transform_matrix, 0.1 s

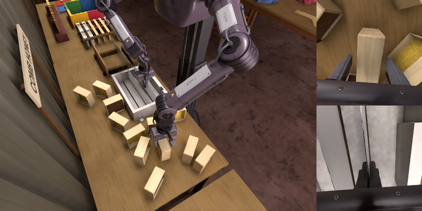R 260 -29 64, 0 0 -100, -99 11 0, 1. L 419 381 108, 0 0 -100, 95 -31 0, 65. Base. Camera 683 703 908, -37 -51 -78, -82 58 1
right matrix: -0.111 -0.994 0.000 0.260 -0.994 0.111 0.002 -0.029 -0.002 0.000 -1.000 0.064; gripper: 0.001
left matrix: 0.309 0.951 0.004 0.419 0.951 -0.309 -0.001 0.381 0.001 0.004 -1.000 0.108; gripper: 0.065
base: 0.000 0.000 0.000

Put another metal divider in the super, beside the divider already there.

right matrix: -0.111 -0.994 -0.001 0.259 -0.994 0.111 -0.001 -0.029 0.001 0.001 -1.000 0.064; gripper: 0.014
left matrix: 0.308 0.951 0.004 0.419 0.951 -0.308 0.000 0.380 0.001 0.004 -1.000 0.108; gripper: 0.025
